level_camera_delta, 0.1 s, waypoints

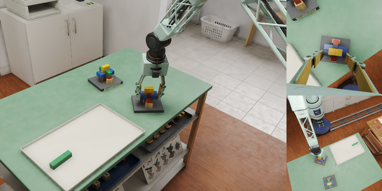R 103 809 1175, -2 99 14, 99 0 14, 95. Camera 890, 5 57 82, 100 -9 0

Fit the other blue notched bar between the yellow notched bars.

R500500500500499500512
